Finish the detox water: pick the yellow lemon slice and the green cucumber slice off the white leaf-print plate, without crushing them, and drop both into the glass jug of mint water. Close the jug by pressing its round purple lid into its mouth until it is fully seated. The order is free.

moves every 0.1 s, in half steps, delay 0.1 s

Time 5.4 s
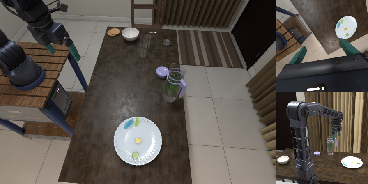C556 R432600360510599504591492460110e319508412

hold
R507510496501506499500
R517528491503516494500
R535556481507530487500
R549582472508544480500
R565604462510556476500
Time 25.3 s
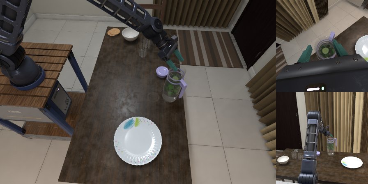C556 R555643391564567461447501415090e410541409

R481494629499492501500
R479524633499492501500
R481552632500492500500
R482574619501490501500
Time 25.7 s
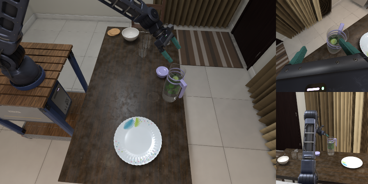C556 R552646414565567464451500413110e409540417

R485596605501490501500
R487610591501488501500e533538563
R490620579500488500500
R491630567500490500500
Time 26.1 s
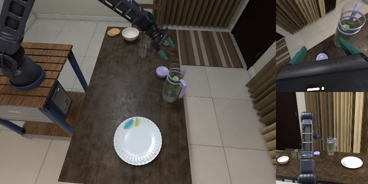C556 R550661427567567468456500410110e414545427

R492634554499490501500
R494638541500490503500
R495638531501490501500
R495632523501492501500
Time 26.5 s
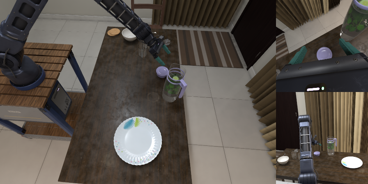C556 R549682435568568471461500408110e421555435

R497620514500494500500
R499598510
R500576506
R500550503
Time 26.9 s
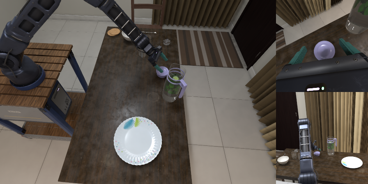C556 R549701437568568473463499407110e428564439

R499528501
hold
hold
hold
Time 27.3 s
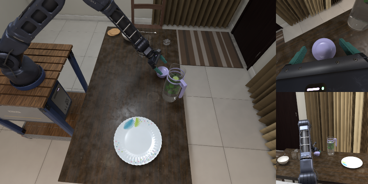C556 R549703437568568473464500407110e430567439

hold
R500508500
R500520500
R500532500501500501500
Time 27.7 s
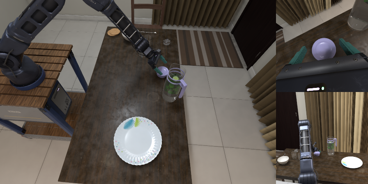C556 R549704437568568473464500407110e430567439

R500540500
R500538500
R500532500
R501520499
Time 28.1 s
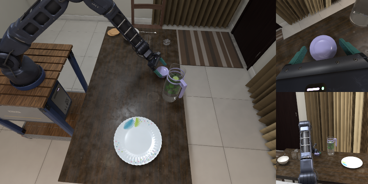C556 R549710437568568473464500407110e433571438

hold
R500504500
R500500500500500500460
R500500500500500500460
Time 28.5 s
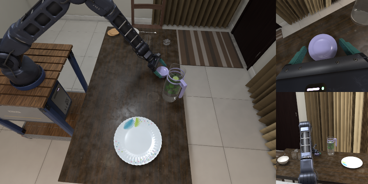C556 R549711437568568473464500407110e434572438

R500500500500500500460
hold
R500500500500500500460
R500500500500500500490
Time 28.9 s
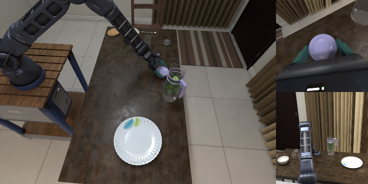C556 R549711437568568473464500407089e434572438

R500500500500500500490
R500500500500500500490
R500500500500500500490
hold
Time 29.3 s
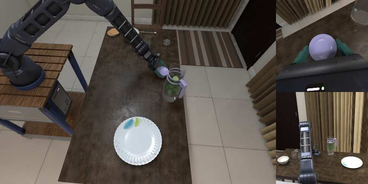C556 R549711437568568473464500407089e434572438

hold
hold
hold
R500478500
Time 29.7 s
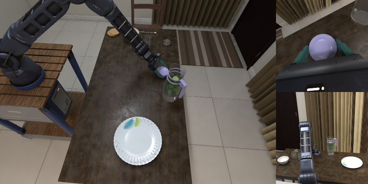C556 R549711437568568473464500407089e434572438

R499452499
R500412497500502500500
R500384494500504500500e449430501
R501360490500506500500
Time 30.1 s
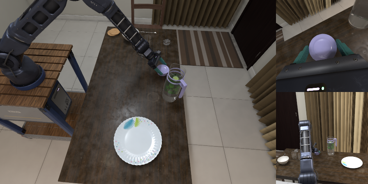C556 R549701436568568473463500407089e429565438

R501352487500506500500
R503348480500508500500
R504348473500508500500
R505348466500510500500
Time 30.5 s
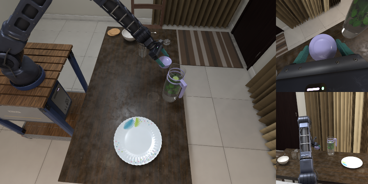C556 R549675433567568470459500409089e420552434

R506350456500510500500
R506354448500510500500
R508358435500510500500
R509366422500510500500
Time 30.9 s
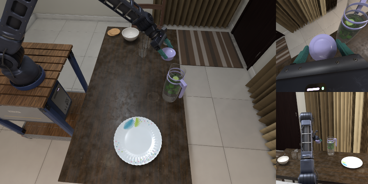C556 R550654426565568467454500411089e411543425

R513376409500508500500
R517394391500508500500
R519414377500508500500
R521444364500508500500
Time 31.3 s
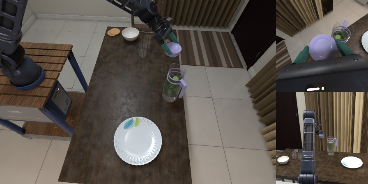C556 R553635408563568463450500413089e406537415

R521476361500508500500
R519512371
R515538395500504500500
R510548432
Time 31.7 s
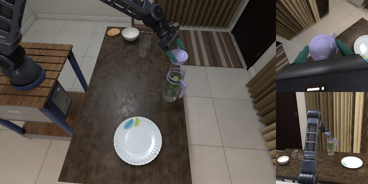C556 R556636388562568462447500415089e407539406

R505548466
R501534487
R500520500
hold
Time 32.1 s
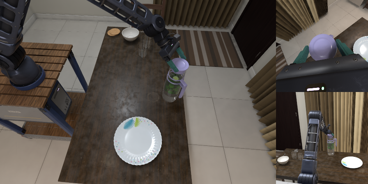C556 R556642385562568461447500415089e410541405

hold
hold
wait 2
R500502500
R501504499
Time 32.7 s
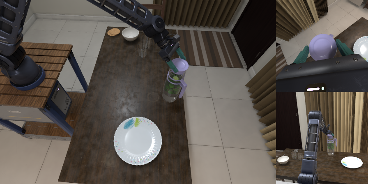C556 R556642385562568461447500415089e410541405

R501510499
R500512500
R500514500
R499514501
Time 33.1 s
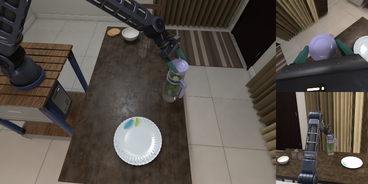C556 R556644385562568461447500415090e411542406

R500516500
R500516500
R500516500
R499516501
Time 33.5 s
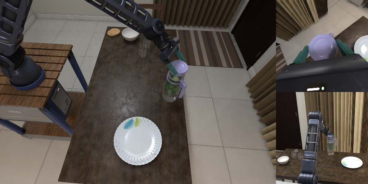C556 R556646385562568461447500415092e412542406

R499516501
R499516501
R500514500
R500514500
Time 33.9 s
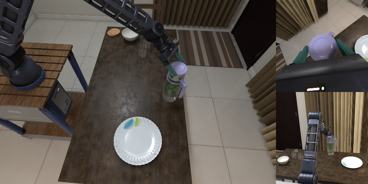C556 R556649385562568461447500415092e413543407

R500514500
R500514500
R500514500
R500500500
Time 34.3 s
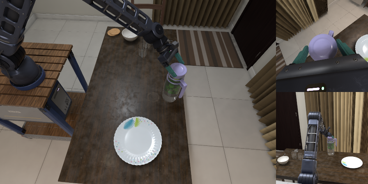C556 R556650385562568461447500415092e414544408

hold
hold
hold
hold
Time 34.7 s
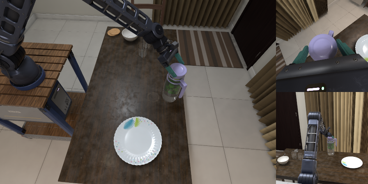C556 R556651385562568461447500415092e414544407

hold
R500502500
R500506500
R500508500
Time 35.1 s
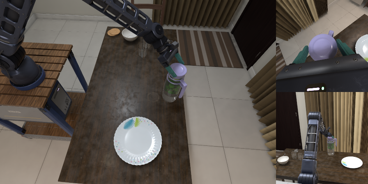C556 R556651385562568461447500415092e414544407

R500512500
hold
hold
hold
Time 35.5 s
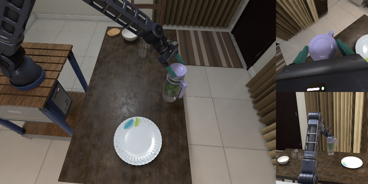C556 R556651385562568461447500415092e414544408

R500500500500500500500
hold
hold
hold
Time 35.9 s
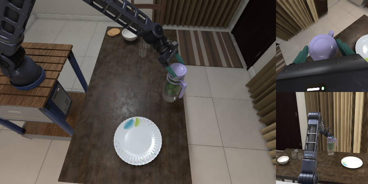C556 R556651385562568461447500415092e414544408

R500500500500500500518
hold
hold
hold
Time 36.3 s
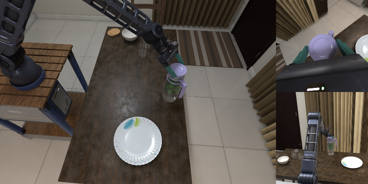C556 R556651385562568461447500415092e414544408

hold
hold
R500496500
R499490501501500501500
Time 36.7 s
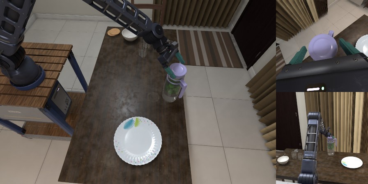C556 R556651385562568461447500415110e414544408

R493478504
R486458509
R473442516
R458430526
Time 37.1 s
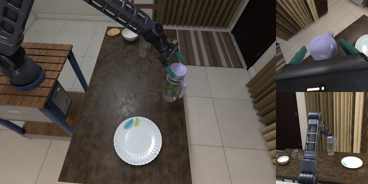C556 R555646386562568461447500415110e410541407

R444426535
R438428540
R443436536
R454452528
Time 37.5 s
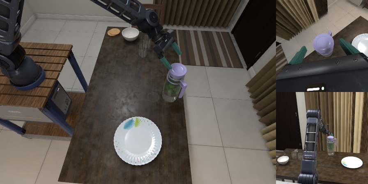C556 R547635391562568461447500415110e400533408

R466468520
hold
R492492506
hold
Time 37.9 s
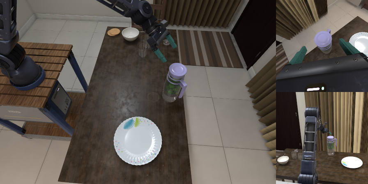C556 R542630395562568461447500415110e395530409

hold
hold
hold
hold
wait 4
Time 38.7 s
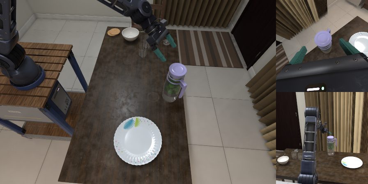C556 R542630395562568461447500415110e395530409

hold
hold
hold
hold
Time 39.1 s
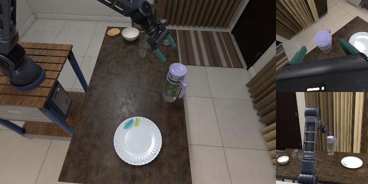C556 R542630395562568461447500415110e395530409

hold
hold
hold
hold
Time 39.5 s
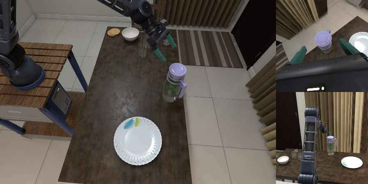C556 R542630395562568461447500415110e395530409

done
